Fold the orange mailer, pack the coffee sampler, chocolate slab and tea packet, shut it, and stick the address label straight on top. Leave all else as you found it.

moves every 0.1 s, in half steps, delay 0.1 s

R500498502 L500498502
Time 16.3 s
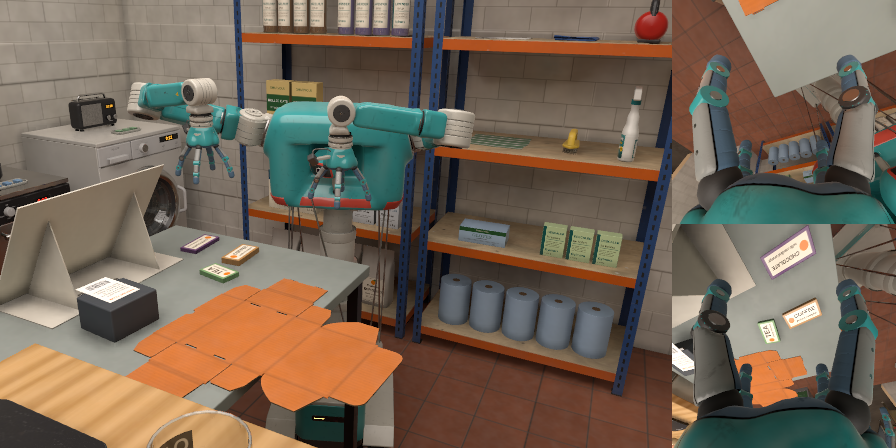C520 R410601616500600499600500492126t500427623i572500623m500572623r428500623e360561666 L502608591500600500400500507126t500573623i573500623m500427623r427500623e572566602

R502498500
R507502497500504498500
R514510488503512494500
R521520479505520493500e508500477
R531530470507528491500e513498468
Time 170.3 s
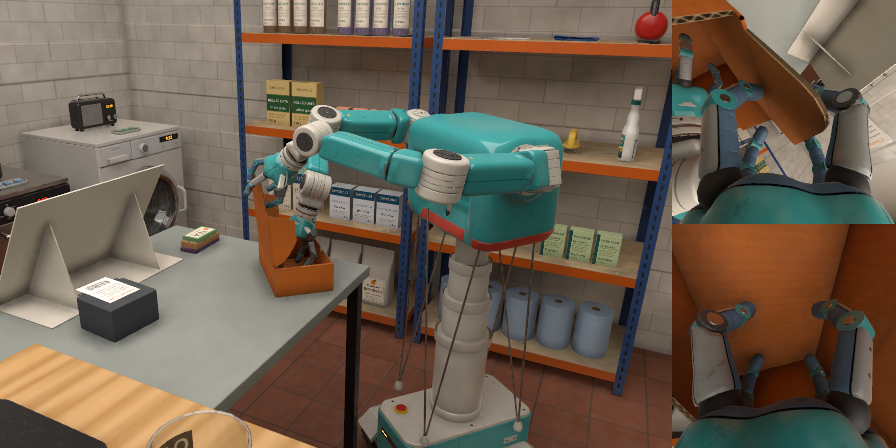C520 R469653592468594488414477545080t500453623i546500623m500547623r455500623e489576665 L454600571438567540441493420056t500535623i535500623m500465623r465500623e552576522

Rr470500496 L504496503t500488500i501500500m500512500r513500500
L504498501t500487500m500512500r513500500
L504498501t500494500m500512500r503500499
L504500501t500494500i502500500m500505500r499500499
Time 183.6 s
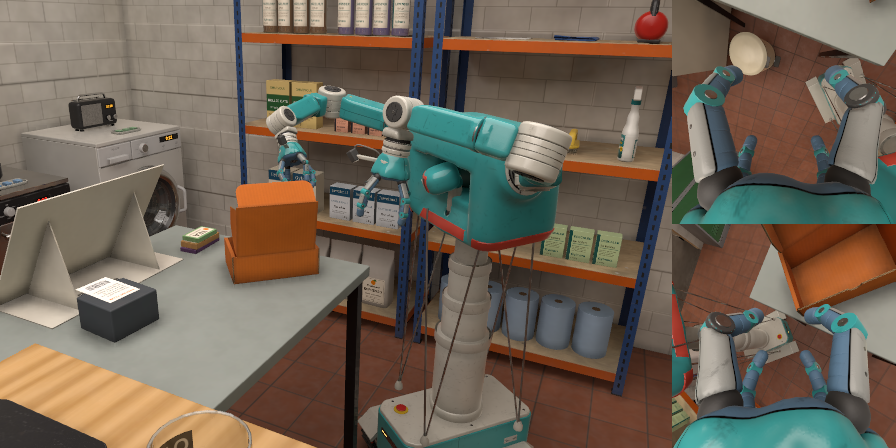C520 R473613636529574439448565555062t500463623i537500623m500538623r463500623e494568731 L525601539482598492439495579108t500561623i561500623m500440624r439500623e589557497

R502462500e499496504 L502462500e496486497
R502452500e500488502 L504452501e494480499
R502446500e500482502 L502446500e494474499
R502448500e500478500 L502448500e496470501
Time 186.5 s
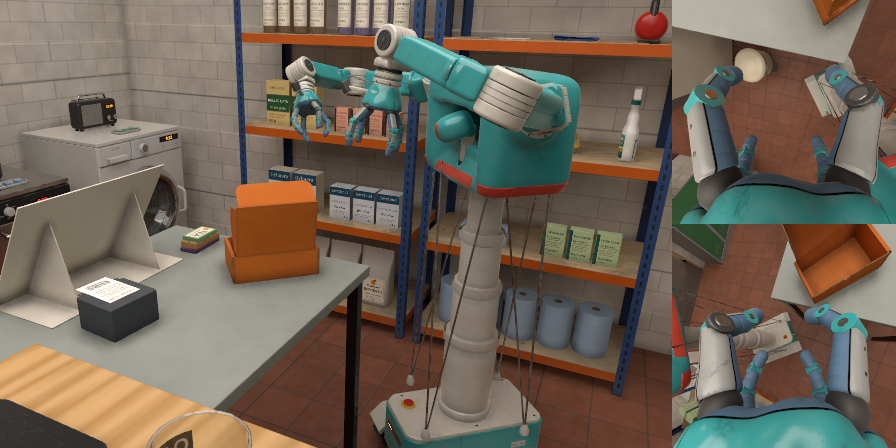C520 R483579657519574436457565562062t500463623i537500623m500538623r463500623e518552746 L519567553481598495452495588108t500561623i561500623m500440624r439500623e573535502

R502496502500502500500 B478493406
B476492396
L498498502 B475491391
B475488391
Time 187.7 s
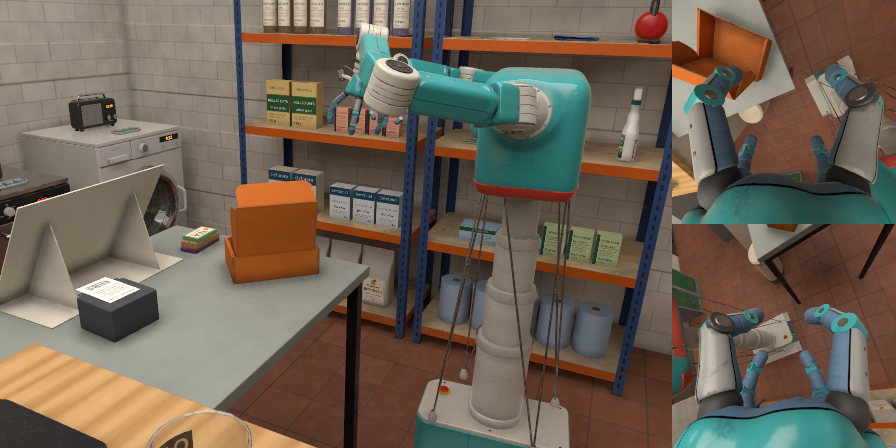C520 R544578720477574437503565576062t500463623i537500623m500538623r463500623e628552771 L511566614482598507514495599108t500561623i561500623m500440624r439500623e523535543

R498498500 L500498498 B487470439
B490468451
R498498500 B493467466
R498498498 L500498498 B498466480
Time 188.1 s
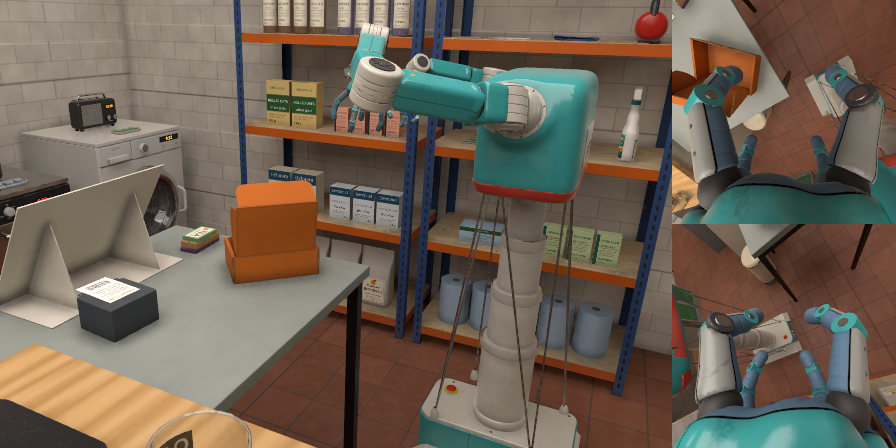C520 R555578726471574440510565575062t500463623i537500623m500538623r463500623e641552769 L512566624483598509524495597108t500561623i561500623m500440624r439500623e518535551

B505465488
L502498500 B514464503
R496500501500498500500 L496500501500498500500 B522464521
B529465525
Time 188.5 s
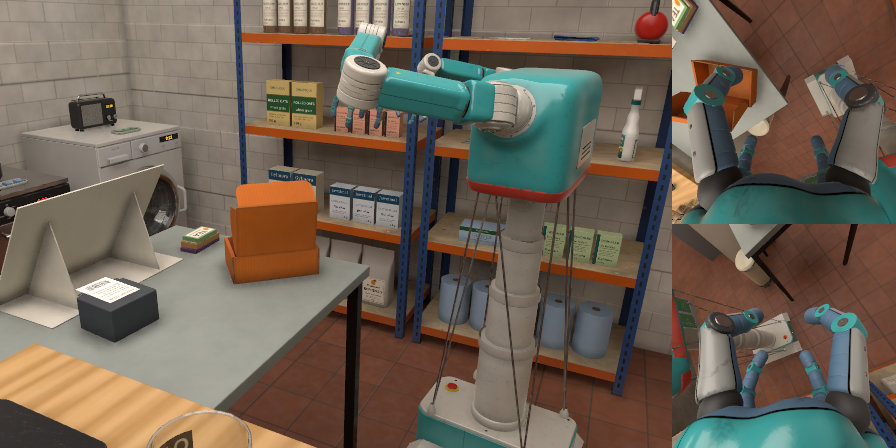C520 R559579733466574442516565574062t500463623i537500623m500538623r463500623e647552770 L509566635483598510531495595108t500561623i561500623m500440624r439500623e508535561

B536465526
R502498500 B542466527
B549467528
B555468530
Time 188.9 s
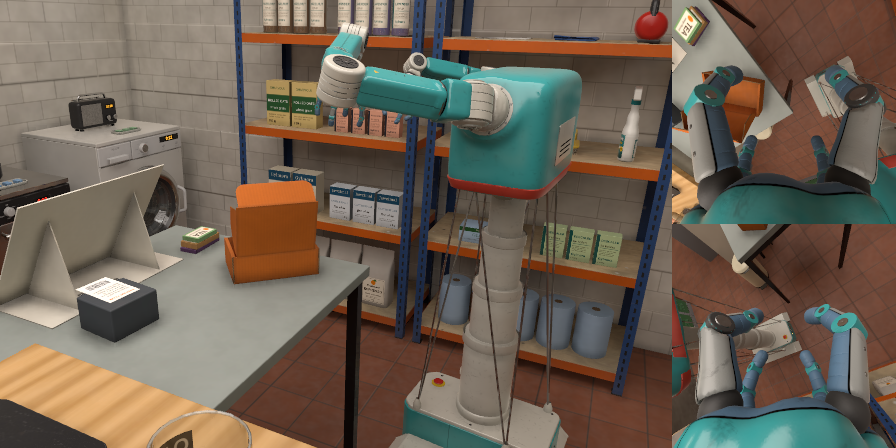C520 R548578739466574442515565574062t500463623i537500623m500538623r463500623e637552776 L498566641483598510530495595108t500561623i561500623m500440624r439500623e499535567

B561470532
R500498500 B565471533
B568473533
B571475533
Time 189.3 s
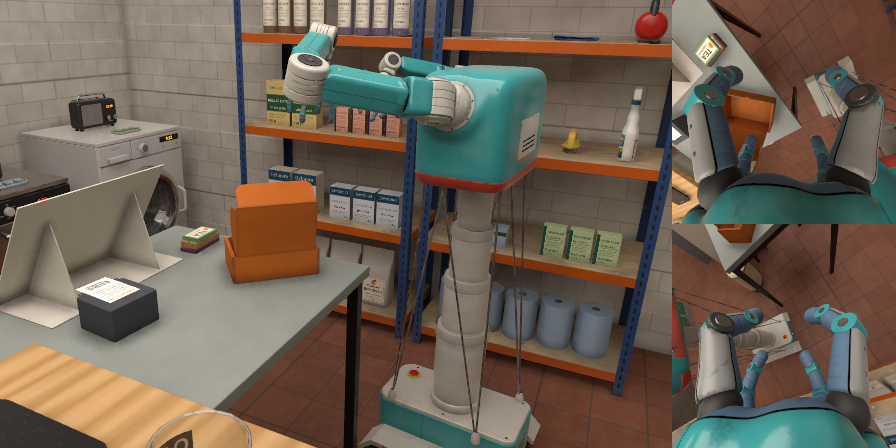C520 R526579752467574442515565574062t500463623i537500623m500538623r463500623e615552789 L477567653483598510529495595108t500561623i561500623m500440624r439500623e479535579

B574477533
L500498498 B575478533
B576480533
B576482533
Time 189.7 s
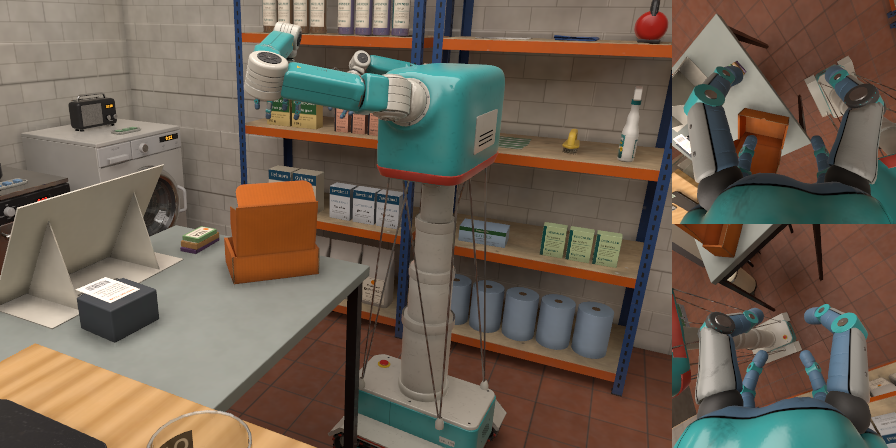C520 R499579767468574441514565575062t500463623i537500623m500538623r463500623e587552805 L451567667483598510528495596108t500561623i561500623m500440624r439500623e454534593

B575484533
B573485533
B570487533
B568489533
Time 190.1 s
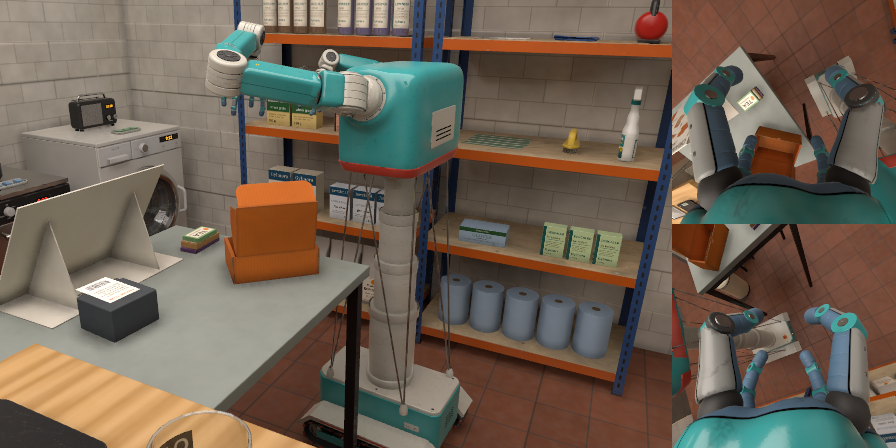C520 R470579782469574441512565575062t500463623i537500623m500538623r463500623e558552822 L424567682483598510527495596108t500561623i561500623m500440624r439500623e428535607

B564490533
B560491532
R503496496 B555493532
B550494531
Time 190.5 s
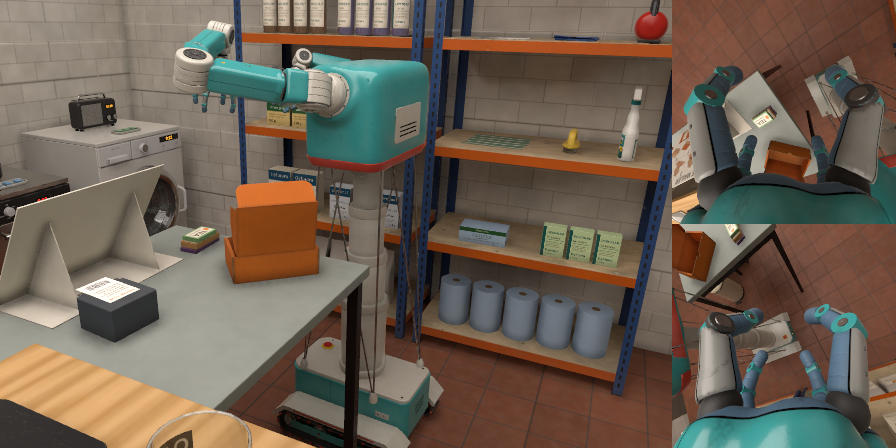C520 R443579796470574440511565575062t500463623i537500623m500538623r463500623e527552838 L398567695483598509525495597108t500561623i561500623m500440624r439500623e401534622

B544495530
B537496528
B530496526
B524497523
